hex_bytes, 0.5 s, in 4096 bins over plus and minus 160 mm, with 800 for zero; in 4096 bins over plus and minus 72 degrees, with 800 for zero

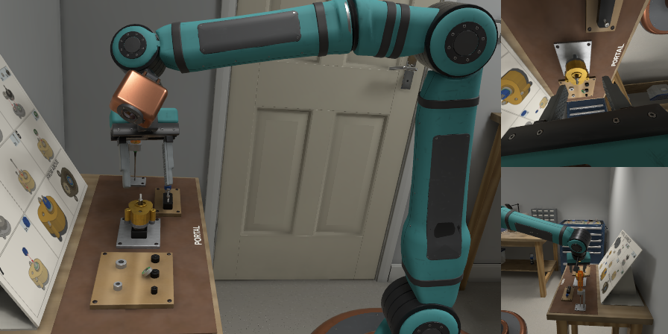R -139 341 763, 18 86 -48, 94 0 35, 59. Camera 433, 4 36 93, 99 -11 0

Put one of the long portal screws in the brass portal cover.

9138C77779FE7A3B04D35
